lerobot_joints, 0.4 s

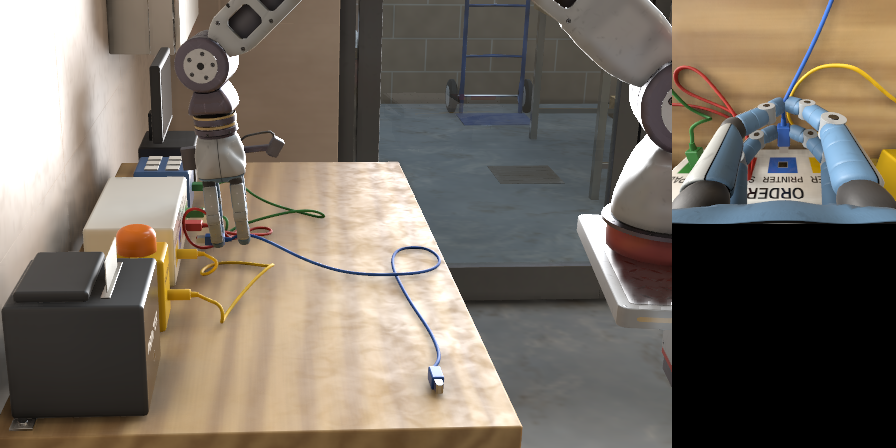R joints 3 46 89 -2 51 -102, 892 -36 43, -11 -2 -99, -17 99 0, 0, tips 18 -4 146, 18 6 147, -18 12 145, -18 -13 145. Torso joints 387. Base. Camera 635 1332 536, 7 -94 -32, -100 -8 1
{"j1.pos": 2.9, "j2.pos": 46.3, "j3.pos": 88.7, "j4.pos": -1.5, "j5.pos": 51.0, "j6.pos": -101.7, "grip.pos": 0, "thumb_x.pos": 17.8, "thumb_y.pos": -4.0, "thumb_z.pos": 146.2, "index_x.pos": 18.4, "index_y.pos": 6.2, "index_z.pos": 146.9, "middle_x.pos": -18.4, "middle_y.pos": 11.6, "middle_z.pos": 144.9, "ring_x.pos": -18.4, "ring_y.pos": -13.2, "ring_z.pos": 144.8, "t1.pos": 387.0, "forward.pos": 0.0, "left.pos": 0.0, "turn_left.pos": 0.0}

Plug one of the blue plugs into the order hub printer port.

{"j1.pos": 2.8, "j2.pos": 47.8, "j3.pos": 85.3, "j4.pos": -1.5, "j5.pos": 53.1, "j6.pos": -101.4, "grip.pos": 0, "thumb_x.pos": 18.4, "thumb_y.pos": 33.3, "thumb_z.pos": 116.9, "index_x.pos": 18.4, "index_y.pos": -43.7, "index_z.pos": 100.4, "middle_x.pos": -18.4, "middle_y.pos": -35.4, "middle_z.pos": 108.0, "ring_x.pos": -18.4, "ring_y.pos": 33.5, "ring_z.pos": 108.9, "t1.pos": 387.0, "forward.pos": 0.1, "left.pos": 0.0, "turn_left.pos": 0.0}
